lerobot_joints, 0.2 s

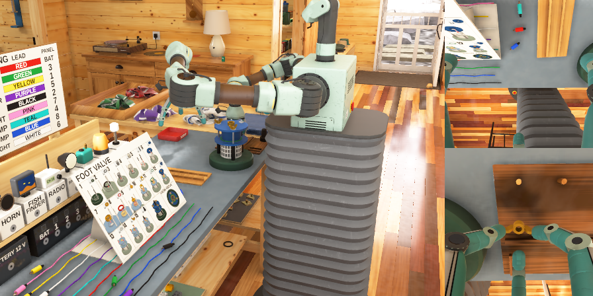R joints 81 57 -101 92 -121 84 -46, 492 -377 849, 0 0 -100, -53 -85 0, 37, tips 0 -28 146, 23 14 146, -21 12 145. L joints 96 30 -80 95 -130 128 -41, 512 135 1083, 0 0 -100, 48 -88 -1, 142, tips 0 88 144, 76 -44 143, -76 -44 143. Torso joints 399. Base. Camera -234 1593 1601, 35 -86 -36, -93 -37 -1
{"right_j1.pos": 80.7, "right_j2.pos": 57.3, "right_j3.pos": -101.3, "right_j4.pos": 92.4, "right_j5.pos": -120.7, "right_j6.pos": 84.2, "right_j7.pos": -45.9, "right_grip.pos": 26, "right_thumb_x.pos": 0.0, "right_thumb_y.pos": -27.9, "right_thumb_z.pos": 146.2, "right_index_x.pos": 22.5, "right_index_y.pos": 14.4, "right_index_z.pos": 146.2, "right_middle_x.pos": -21.0, "right_middle_y.pos": 12.1, "right_middle_z.pos": 145.1, "left_j1.pos": 95.7, "left_j2.pos": 29.6, "left_j3.pos": -80.3, "left_j4.pos": 94.7, "left_j5.pos": -129.7, "left_j6.pos": 127.9, "left_j7.pos": -40.6, "left_grip.pos": 100, "left_thumb_x.pos": 0.0, "left_thumb_y.pos": 88.1, "left_thumb_z.pos": 143.6, "left_index_x.pos": 76.1, "left_index_y.pos": -44.0, "left_index_z.pos": 143.4, "left_middle_x.pos": -76.1, "left_middle_y.pos": -44.1, "left_middle_z.pos": 143.3, "t1.pos": 398.8, "forward.pos": 0.0, "left.pos": 0.0, "turn_left.pos": 0.0}

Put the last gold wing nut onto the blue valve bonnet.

{"right_j1.pos": 89.2, "right_j2.pos": 59.2, "right_j3.pos": -102.1, "right_j4.pos": 97.1, "right_j5.pos": -119.7, "right_j6.pos": 92.2, "right_j7.pos": -54.0, "right_grip.pos": 15, "right_thumb_x.pos": 0.0, "right_thumb_y.pos": -25.5, "right_thumb_z.pos": 145.7, "right_index_x.pos": 19.9, "right_index_y.pos": 10.6, "right_index_z.pos": 145.1, "right_middle_x.pos": -20.8, "right_middle_y.pos": 11.9, "right_middle_z.pos": 145.0, "left_j1.pos": 95.7, "left_j2.pos": 29.7, "left_j3.pos": -80.3, "left_j4.pos": 94.8, "left_j5.pos": -129.7, "left_j6.pos": 127.9, "left_j7.pos": -40.6, "left_grip.pos": 100, "left_thumb_x.pos": 0.0, "left_thumb_y.pos": 88.1, "left_thumb_z.pos": 143.6, "left_index_x.pos": 76.0, "left_index_y.pos": -43.6, "left_index_z.pos": 143.4, "left_middle_x.pos": -76.0, "left_middle_y.pos": -44.1, "left_middle_z.pos": 143.4, "t1.pos": 398.8, "forward.pos": 0.0, "left.pos": 0.0, "turn_left.pos": 0.0}
